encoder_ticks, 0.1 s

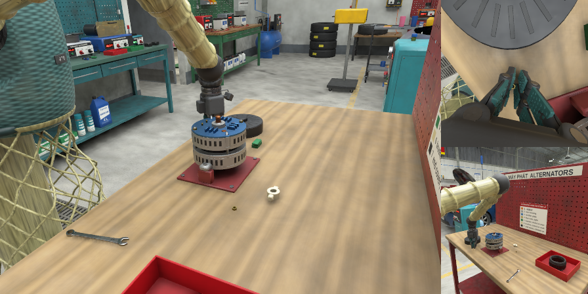R joints 109 20 49 106 -80 -53 48, 679 -11 18, 1 -1 -100, 47 -88 1, 9. Torso joints 701. Camera 802 -954 424, -10 90 -42, 100 9 -4
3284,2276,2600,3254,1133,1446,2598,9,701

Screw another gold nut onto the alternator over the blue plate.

3281,2275,2599,3252,1131,1448,2598,6,701
